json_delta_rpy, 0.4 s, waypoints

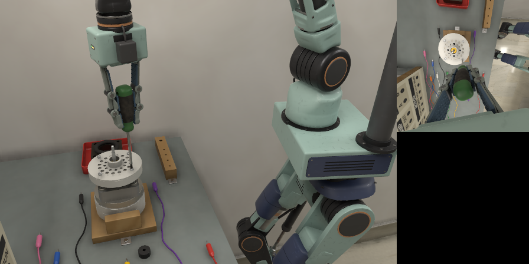R 487 143 296, 0 1 -100, -87 -49 0, 26. Base. Camera 385 810 642, -6 -86 -51, -100 7 0

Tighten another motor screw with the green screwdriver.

{"arm": {"position": {"x": 0.6, "y": 1.4, "z": -1.1}, "rotation": {"roll": 0.0, "pitch": 0.4, "yaw": -49.3}, "grip": 0.00}, "base": {"forward": 0.2, "left": -0.1, "turn_left": 0.0}}
